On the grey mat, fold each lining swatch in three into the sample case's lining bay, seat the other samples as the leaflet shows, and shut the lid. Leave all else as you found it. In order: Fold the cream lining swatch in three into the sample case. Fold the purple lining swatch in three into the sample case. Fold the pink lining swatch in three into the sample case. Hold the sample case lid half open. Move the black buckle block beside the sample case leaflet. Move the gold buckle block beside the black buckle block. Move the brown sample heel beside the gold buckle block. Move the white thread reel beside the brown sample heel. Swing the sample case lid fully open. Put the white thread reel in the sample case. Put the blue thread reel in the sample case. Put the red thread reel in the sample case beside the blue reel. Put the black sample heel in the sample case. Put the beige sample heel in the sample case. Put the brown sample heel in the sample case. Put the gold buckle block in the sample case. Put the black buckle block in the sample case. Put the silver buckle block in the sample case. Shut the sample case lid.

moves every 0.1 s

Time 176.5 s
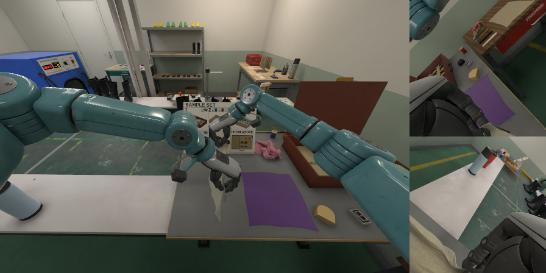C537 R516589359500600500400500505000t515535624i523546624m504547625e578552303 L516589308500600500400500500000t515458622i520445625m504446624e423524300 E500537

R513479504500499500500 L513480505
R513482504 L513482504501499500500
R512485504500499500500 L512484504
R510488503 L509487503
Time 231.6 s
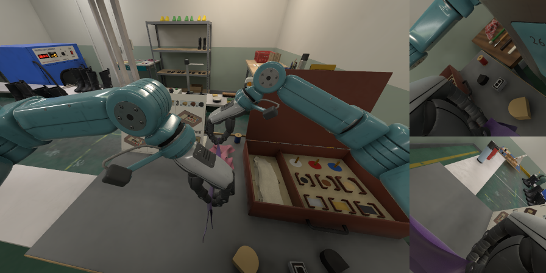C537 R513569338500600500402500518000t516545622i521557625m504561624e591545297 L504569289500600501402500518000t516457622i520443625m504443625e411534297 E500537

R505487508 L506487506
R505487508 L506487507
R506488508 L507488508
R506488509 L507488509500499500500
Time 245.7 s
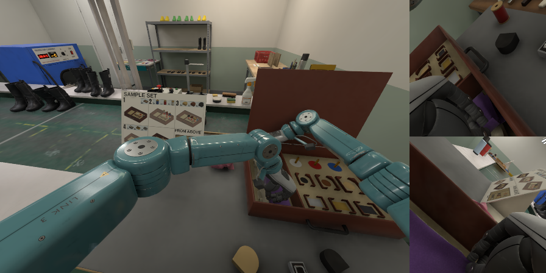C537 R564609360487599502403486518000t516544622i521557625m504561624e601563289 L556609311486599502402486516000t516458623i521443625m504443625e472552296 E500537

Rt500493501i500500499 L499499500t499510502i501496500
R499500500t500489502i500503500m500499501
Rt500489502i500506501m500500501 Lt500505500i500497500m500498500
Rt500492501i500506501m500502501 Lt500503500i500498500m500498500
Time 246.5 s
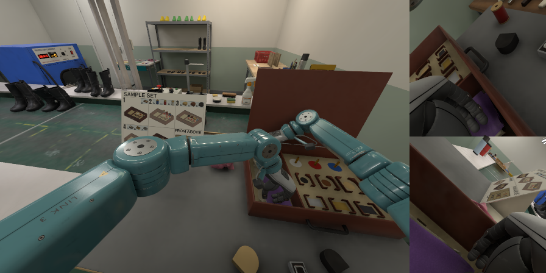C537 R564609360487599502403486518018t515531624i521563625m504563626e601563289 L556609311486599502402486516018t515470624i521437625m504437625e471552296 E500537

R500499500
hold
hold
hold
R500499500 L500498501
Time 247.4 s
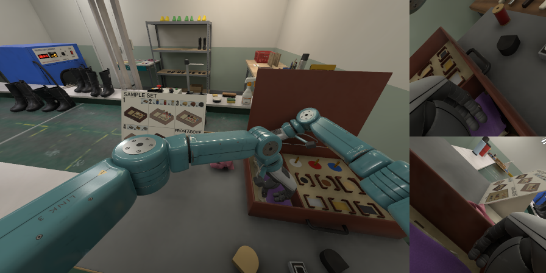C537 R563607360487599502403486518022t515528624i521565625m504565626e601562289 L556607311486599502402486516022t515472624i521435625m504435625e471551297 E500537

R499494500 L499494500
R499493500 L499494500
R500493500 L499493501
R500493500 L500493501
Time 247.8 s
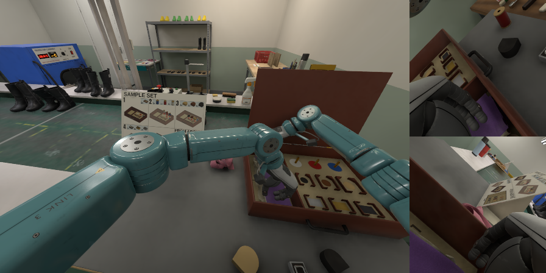C537 R563604361487599502403486518022t515528624i521565625m504565626e602561289 L556604311486599502402486516022t515472624i521435625m504435625e471550297 E500537

R499493500 L500493500
R499492500 L499493500
R499492500i500501500m500501500 L498492500i500499500m500499500
R499491500500500499500 L498491500500500499500
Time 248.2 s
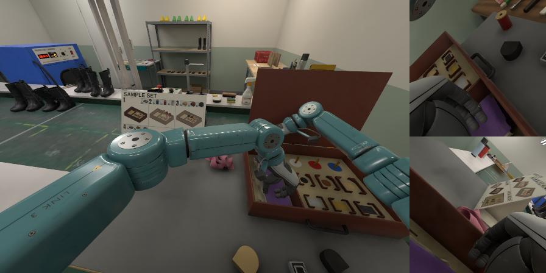C537 R563601360487599502403486518022t515528624i521565625m504565626e602560289 L555601311486599502402486516022t515472624i521435625m504435625e470548297 E500537

R499490500500501498500t500499500i500501500m500501500 L497489500500499498500t500501500
R498489499500501497500i500501500 L495488500500499497500
R498488499499501497500t500498500i500501500m500501500 L494488500499499497500t500502500i500499500m500499500
R498487499499501497500i500501500 L493487500499499497500
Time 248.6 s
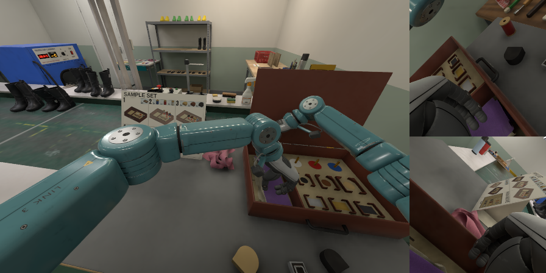C537 R562596360490600502402490519024t515527624i521566625m504566626e603558289 L553596311490600501402490514024t515473624i522434625m504434625e466546299 E500537

R497486500499501497500t500498500i500502500m500502500e501489501 L492486500499499497500i500498500m500498500
R498487499500501497500 L490486500500499497500
R498487499500501497500m500502500 L489487500500499497500t501502500
R498488499499501497500t500499500i500501500 L489488500499499496500m500499500
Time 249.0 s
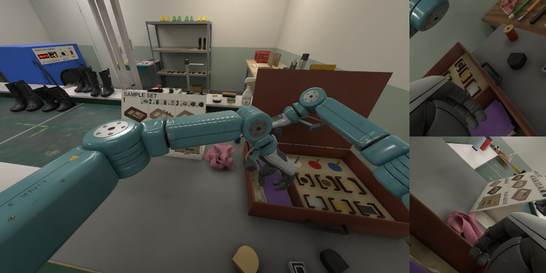C537 R562590360495600501402495521027t515526624i521568625m504568626e603554290 L550590311495600501401495513027t515474624i522432625m504432625e459544301 E500537

R497489499499502497500t500499500i500501500 L488490500499498496500i500499500e481495504
R496492499499502497500 L487493501499498497500t500501500
R497493499500503497500 L486495501500498498500
R496496499500505498500 L485497502500496499500
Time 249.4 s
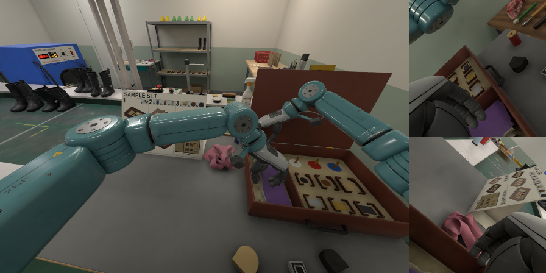C537 R560587360500600500403500524029t515525624i521569625m504569626e603551290 L544587311500600500401500510029t515476624i522431625m504431625e451544303 E500537

R496497499500507500500 L482497504500494500500
R495497498500507501500 L479498504499494500500
R494497498500508500500 L476498505500494500500
R494497499500508500500 L473498505500494500500
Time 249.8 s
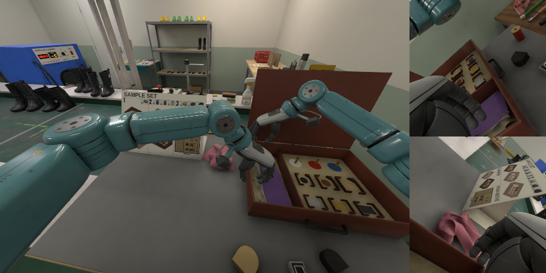C537 R558585359500600500406500534029t515525624i521569625m504569626e606552288 L535586313500600500400500501030t515476624i522431625m504431625e441543303 E500537

R494497499500507500500 L473498506500495500500
R496498499500504500500 L484499504500497500500
L495500501
hold
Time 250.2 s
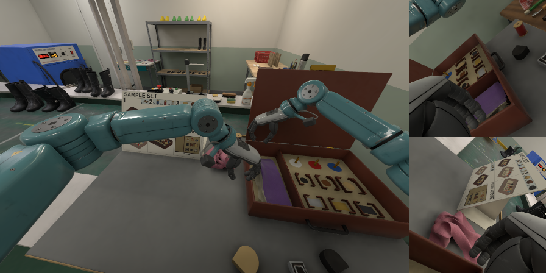C537 R557584359500600500409500541029t515525624i521569625m504569626e607552288 L528585315501600500400501496030t515476624i522431625m504431625e434543303 E500537

hold
R496499499500504500500 L487499503499497501500e488495499
R493499498499507500500 L474499505499494501500e476494497
R491498498499508500500 L468498507500493500500
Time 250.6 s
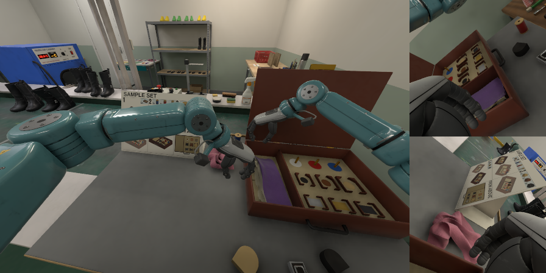C537 R555584358500600500411500545029t515525624i521569625m504569626e607551287 L523585316499600500400499492030t515476624i522431625m504431625e428541302 E500537

R491497498500508500500 L469498507500494500500
R492498498500508500500 L471499507500494500500
R491499499500508500500 L472499508500494500500
R491499499500508500500 L473499508500494500500
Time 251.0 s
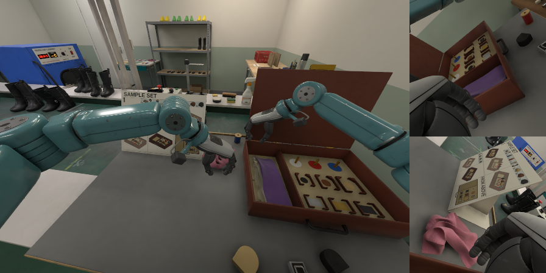C537 R551583357500600500417500556029t515525624i521569625m504569626e608551287 L510584319500600500402500483030t515476624i522431625m504431625e416541299 E500537

R491499498500508500500e502496499 L476499507500494501500
R491499498500508500500 L479500507500494501500
R491500498500508500500 L482500507500494500500
R491500499501508500500 L486500506499494500500
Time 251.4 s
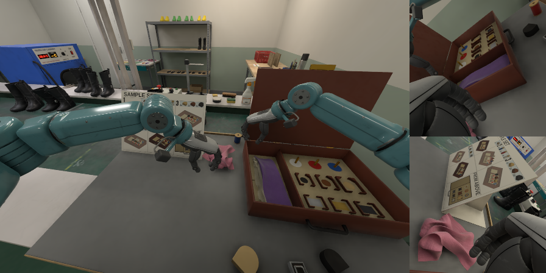C537 R547583357500600499425500566029t515525624i521569625m504569626e608550287 L500584322500600500404500474030t515476624i522431625m504431625e408541296 E500537

R492500499500507500500t500499500m500501500 L489500506499494500500i500499500m500499500
R493500499500508500500 L491500506500494500500
R492501499500508500500i500501500 L492501507501493500500t500501500e495495497
R492501499500508500500 L493501507500493501500
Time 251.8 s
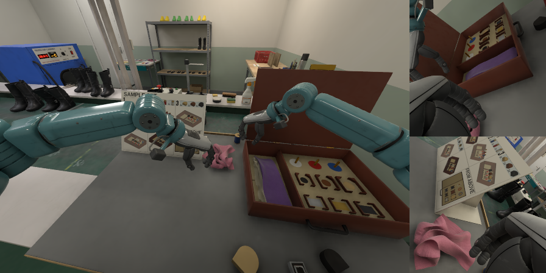C537 R544583356500600500433500574030t515524624i521569625m504570626e608550287 L496584325500600500407500464031t515476624i522430625m504430625e405541294 E500537

R492502499500508500500 L494501508500493500500m500499500
R492503499500508500500 L494502509500493500500
R492503499500508500500t500499501m500501500 L494503509500494500500
R493503499500508500500 L495502509500494500500
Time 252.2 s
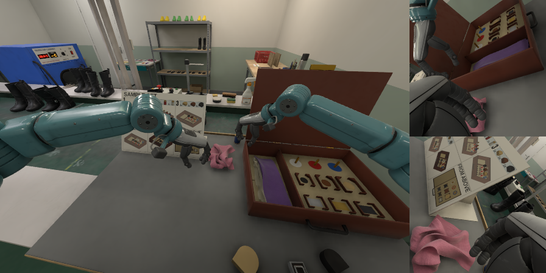C537 R541584356500600500442500582031t515524624i521570625m504570626e607550288 L493585328500600500411499455032t515476624i522430625m504429625e404540294 E500537

R493503499500507500500t500499500i500501500 L496502509500494500500t500501500i499499500
R492503499500507500500 L496503510500494500500
R492503499500507500500 L496503510500494500500i500499500
R493504500500507500500 L497503509500494500500
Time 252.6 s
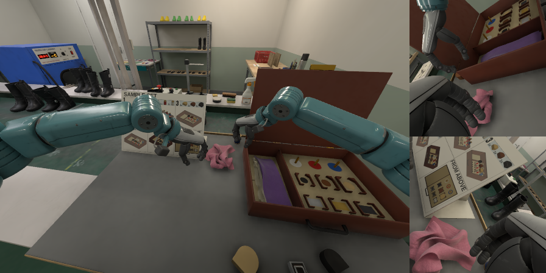C537 R537585355500600500452500588033t515523624i521571625m504571626e605550289 L492586332500600499415499447033t515477624i521429625m504429625e404541294 E500537

R494504500500507500500 L498503509501494500500
R493504499500506500500 L499503510501495500500
R493503499500506500500t501499500m500501500 L499502509500495500500m500499500
R494503500500506500500 L499503508500495500500
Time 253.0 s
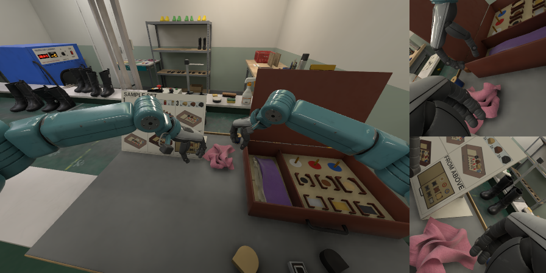C537 R534587355500600500461500592033t515523624i521571625m504571626e602551291 L491587336500600500420500440033t515477624i521429625m504429625e405541294 E500537

R494503500500505500500 L499503508500496500500
R494504499500505500500e496498503 L500503508500496500500
R495504499500505500500i500501500 L500502508500496500500t500501500i500499500
R496503500500504500500 L500502507500496501500
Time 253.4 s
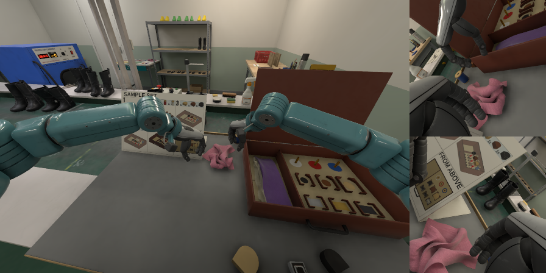C537 R532588355500600500468500595034t515522624i521571625m504572626e600551292 L491588340500600499423500436034t515477624i521429625m504428625e406542295 E500537

R496502500500503500500 L501502506500497500500
R497502500500502500500 L501501504500498500500
hold
L500500500
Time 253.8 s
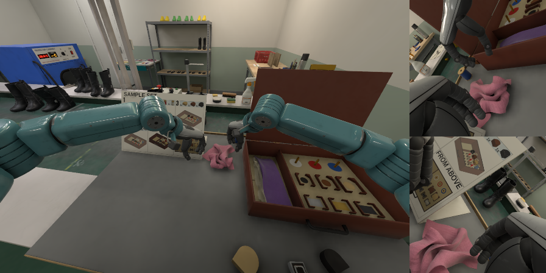C537 R531589355500600500471500596035t515522624i521572625m504572626e599551293 L491589342499600499426499433035t515478624i521428625m504428625e407542295 E500537

hold
R501499500 L500500499
R504498500500498500500 L501500497501502500500
R507496500500497500500 L502501495501504499500
R510495501500496500500 L503501494500505499500
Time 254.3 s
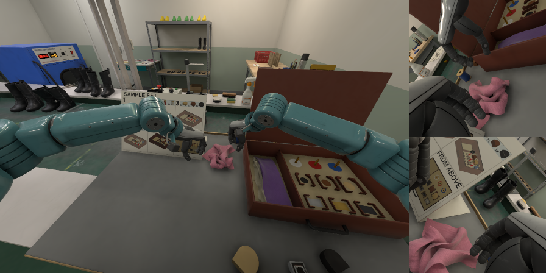C537 R532588355500600500469500595035t515522624i521572625m504572626e601551292 L491589340500600500424500435035t515478624i521428625m504428625e407542295 E500537

R511494501500495500500 L503501493500505499500
R511494501500494500500 L504501493501505499500
R511494501501494500500 L504502493501506499500e498499499
R513494501500494500500 L505502494501507499500
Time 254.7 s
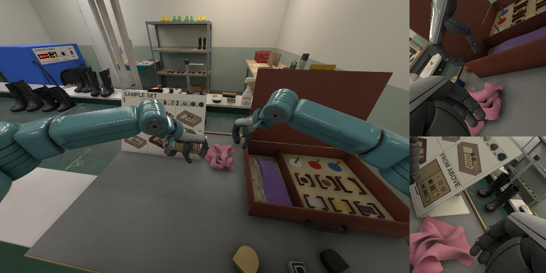C537 R537586355500600500461500592035t515522624i521572625m504572626e604550290 L493589337501600501419502442035t515478624i521428625m504428625e406543295 E500537

R513494501500493500500 L505502494501507499500
R514494501500493500500 L506502494500507498500
R514493500500493500500 L506502494500507498500
R514493500500492500500 L507502495501508499500
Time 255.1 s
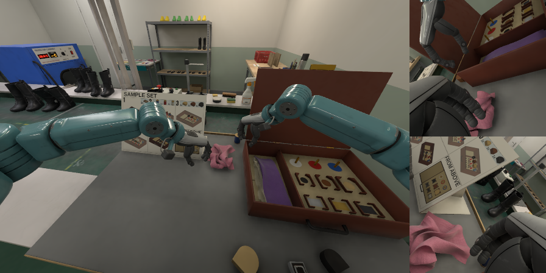C537 R543583356500600500452500588035t515522624i521572625m504572626e608549287 L496590335504600502413504450035t515478624i521428625m504428625e406544295 E500537

R514494500500492500500 L507503495501508499500
R514494500500492500500 L508503496501508498500
R514494500500492500500 L508503496501508498500
R514495500500492500500 L509503496501509498500
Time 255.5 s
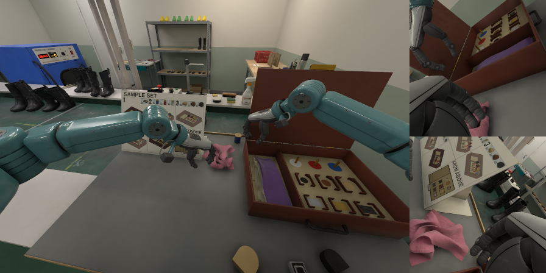C537 R549580356500600500441500581035t515522624i521572625m504572626e611548285 L499591333506600503408507462035t515478624i521428625m504428625e407546295 E500537

R514495499500491500500 L510503497501509498500i500499500
R514496498500491500500 L510504499501508498500i500501500
R514496498500492500500 L511504500500508498500t500499500m500501500
R514496497500493500500 L513505502500508498500t500496500i500502500
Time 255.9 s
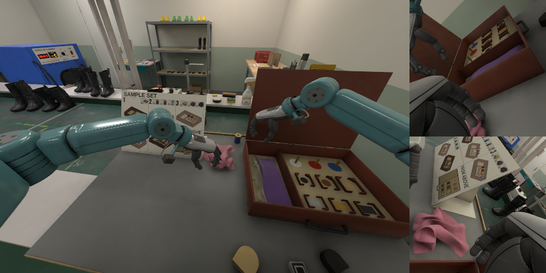C537 R555578355500600501431499573035t515522624i521572625m504572626e614548282 L504593332510599503404510474034t515478624i521428625m504429625e410549297 E500537

R515496497500493500500 L515505505500508498500t500498500
R515496497499493500500 L517505508500508498500t500498500i500501500m500501500
R515496497499493500500 L518505510500508498500t501494499i500504500m500503500
R515496496500493500500 L519506511501508498500t500499500i499500500m500501500
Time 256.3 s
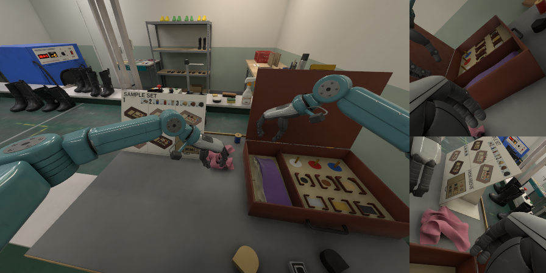C537 R561576354500600500424500565035t515522624i521572625m504572626e615548280 L511595335513599501402513486029t515474624i521430625m504430625e418553299 E500537

R515497495500493499500e505496495 L519506513501507498500t500495499i500503499m500502499
R514497496500493500500e504495496 L519506513500507498500t499503500i500500501m500500501
R513496496500493500500 L518505514500508498500t500502501i500501501m500501501
R512497496500493500500 L517507514501508498500t500499500i500501500m500501500
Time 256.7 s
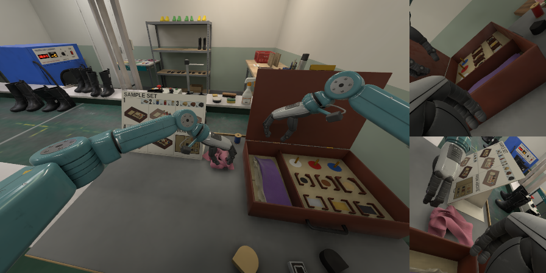C537 R568575352500600500417500556035t515522624i521572625m504572626e617547278 L519598341516599499401516497027t515474624i521432626m504431626e431556301 E500537

R511497497500493500500 L516506513501507498500t500500501
R509498497500493500500 L514506512501507498500m500501500
R507498497500493500500 L512506510500507498500t500501500
R506499498500493500500 L510506509500507499500
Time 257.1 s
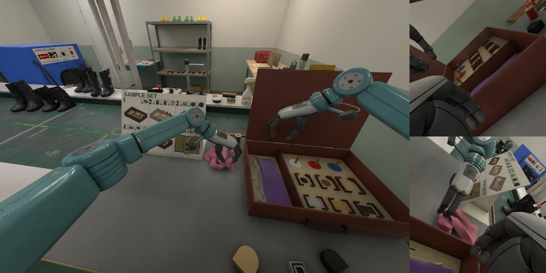C537 R572574350500600500412500547035t515522624i521572625m504572626e618547278 L525601346519598498402519508025t515473625i521433625m504433625e444558302 E500537

R504499499500493500500t500499500i500501500m500501500 L507506507501507499500t500499500m500501500
R503500499500495499500 L504505504501506498500
R501499500500497500500t500497500i500502500m500502500 L502505503500504499500e513497499
R500499500499498500500 L501505502e507496499
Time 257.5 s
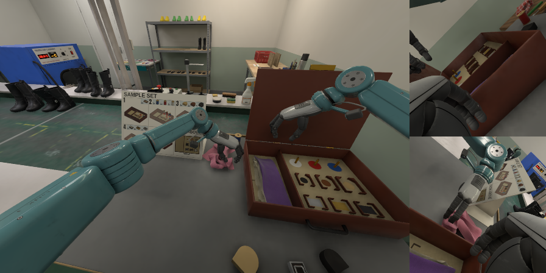C537 R573574350500600501408500540037t515521624i521573626m504573626e617547279 L528603348521598496404521517024t515473625i521433625m504434625e453557301 E500537

R500500500i500502500m500502500 L501505501e503497500
Rt500498500i500502500m500502500 L500505501e502499499
Rt500498500i500502500m500502500 L500505501e503500499
Rt500497500i500502500m500503499 L501505500e502501499
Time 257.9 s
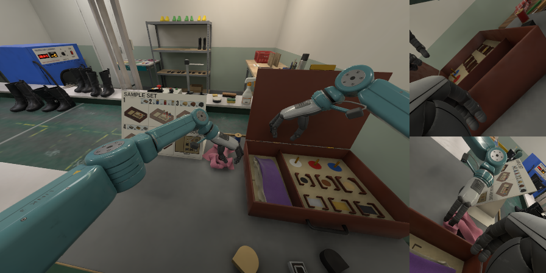C537 R573574350500600500408500539042t515518624i521575626m504575626e617546279 L528605349520598496404521517024t515473625i521433625m504434625e454557301 E500537

L501504500e501501500
Rt500497500i500502500m500503500 L500504500e501501500
Ri500502500 L500503501e502501498
Rt500498500i500502500m500502500 L500503500
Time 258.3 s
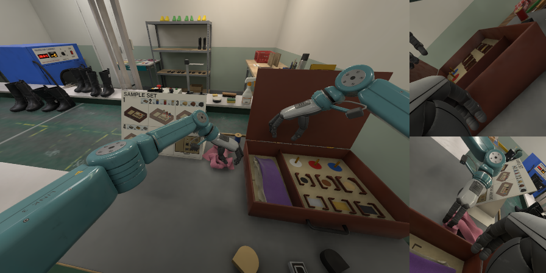C537 R573574350500600500408500539047t515516624i521578626m504578625e617546279 L528607349520598497404521517024t515473625i521433625m504434625e455557300 E500537

L500503499
L500503500
hold
hold
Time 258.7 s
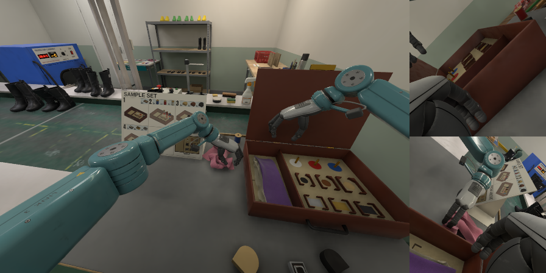C537 R573574350500600500408500539049t515515624i521579626m504579625e617546279 L528608349520598496404521517024t515473625i521433625m504434625e456558300 E500537

hold
hold
L500502500500499500500
L500504500500497500500
L500505500500496500500
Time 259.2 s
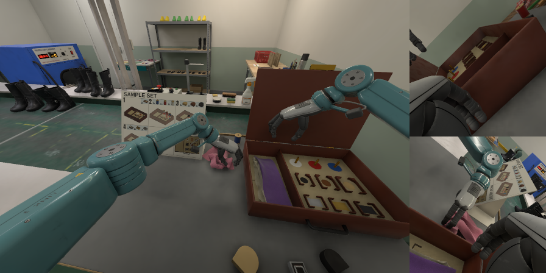C537 R573574350500600500408500539049t515515624i521579626m504579625e617546279 L528609348520598497403521515024t515473625i521433625m504434625e454559300 E500537

L500505500500496499500
L500506500500496499500
L500506500500496500500
L500506499500496500500
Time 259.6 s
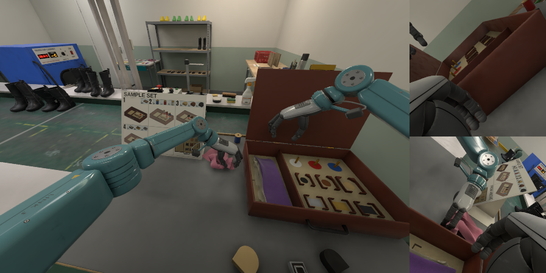C537 R573574350500600500408500539049t515515624i521579626m504579625e617546279 L528611349521598498403521509024t515473625i521433625m504434625e451561300 E500537

L500505499500496500500
L500505500500496500500
L500506500500496500500
L500506500500496500500
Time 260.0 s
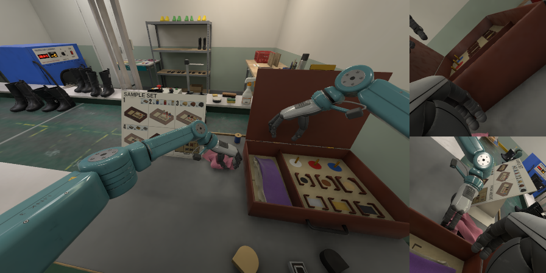C537 R573574350500600500408500539049t515515624i521579626m504579625e617546279 L528614348521598499402521503024t515473625i521433625m504434625e448562300 E500537

L500504500500497500500
hold
L500501500
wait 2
Lt500498500i500502501m500502500
Lt500496499i500501500
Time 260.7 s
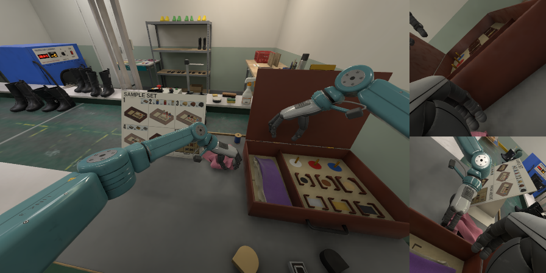C537 R573574350500600500408500539049t515515624i521579626m504579625e617546279 L528614348521598500402521501023t515472625i521433625m504434625e447563300 E500537

Lt500499500i500500501m500501500
Lt500498500i500502500m500501500
Lt500495499i500505499m500502499
Lt500498500i500504500m500503500
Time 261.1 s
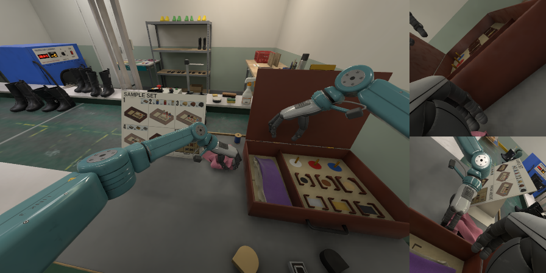C537 R573574350500600500408500539049t515515624i521579626m504579625e617546279 L528614348521598500402521501016t515468624i521437625m504436625e447563300 E500537

Lt500497499i500503499m500502499
Lt500502500i500499500m500500501
Lt500501500i500501500m500499500
Lt500497500i500503500m500501500
Lt500499501i500502501m500503500
Lt500499500i500501500m500501500
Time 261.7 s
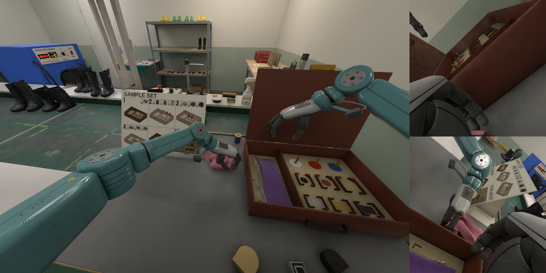C537 R573574350500600500408500539049t515515624i521579626m504579625e617546279 L528614348521598500402521501012t516466624i521440625m504438625e447563300 E500537

Lt499501500
Lt500498499i500503499m500501499
Lt500492498i500506498m500503499
Lt501487496i499509497m500505498
Lt501488497i499508498
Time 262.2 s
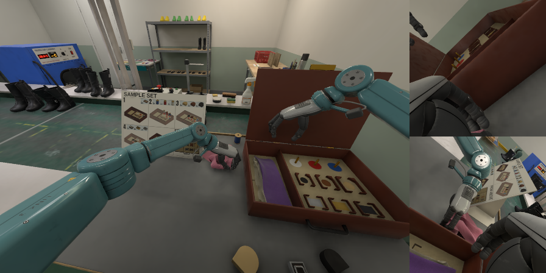C537 R573574350500600500408500539049t515515624i521579626m504579625e617546279 L528614348521598500402521501002t516460622i521446624m504441624e447563300 E500537

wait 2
Lt501492497i500506498m500502500
Li500507497
Lt502492497m500502500
hold
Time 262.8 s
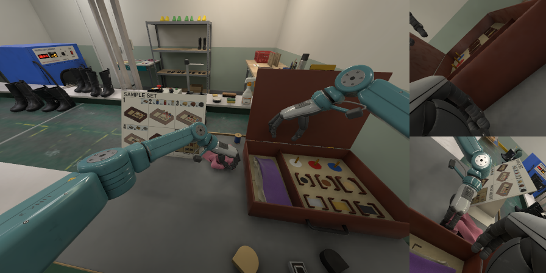C537 R573574350500600500408500539049t515515624i521579626m504579625e617546279 L528614348521598500402521501000t515456621i521448623m504444624e447563300 E500537

Lt502493498
Li500504499
hold
Lm500502500
Lt502494498i499506498
Lm500503499
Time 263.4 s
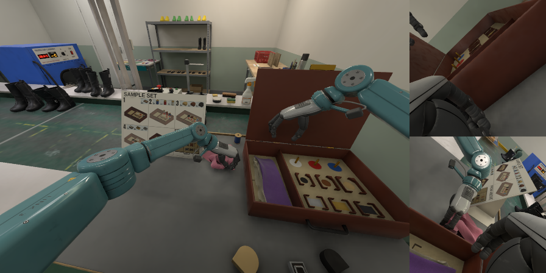C537 R573574350500600500408500539049t515515624i521579626m504579625e617546279 L528614348521598500402521501000t515456622i521448624m504445624e447563300 E500537

Lt502493498
Li500506498
L500499499
L499497497t502492497m500503499
L498495495500500501500
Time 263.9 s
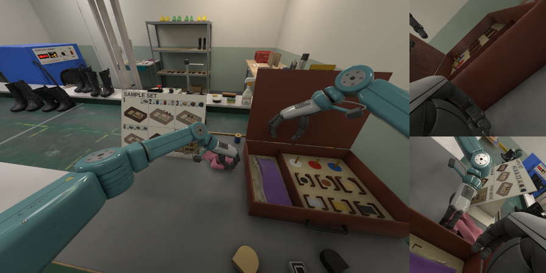C537 R573574350500600500408500539049t515515624i521579626m504579625e617546279 L528614348521598500402521501000t515456622i521448624m504445624e446563300 E500537

L497493493500500502500
L497492493500500502500
L497491493500501502500
L497491491500501502500e490489503
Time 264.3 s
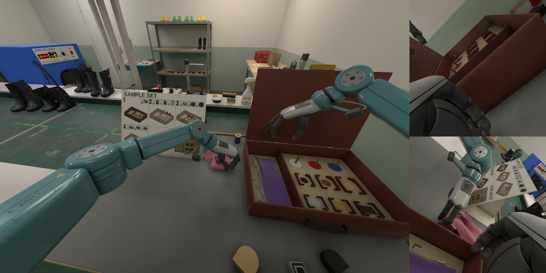C537 R573574350500600500408500539049t515515624i521579626m504579625e617546279 L527610344518598500402518502000t515456622i521448624m504445624e442560301 E500537

L496492490500501502500
L495492490500501502500
L494492489500500503500
L494493488499500503500
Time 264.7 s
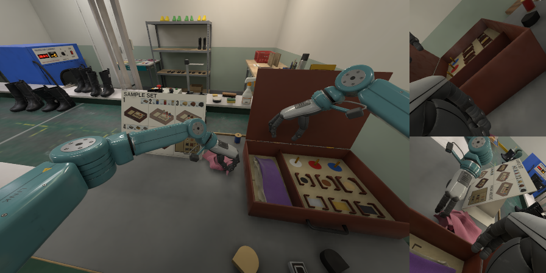C537 R573574350500600500408500539049t515515624i521579626m504579625e617546279 L524607340514599500401514502000t515456622i521448624m504445624e437556302 E500537

L494494487499501502500
L494495487500501502500
L493498486500501503500
L492499485500501503500
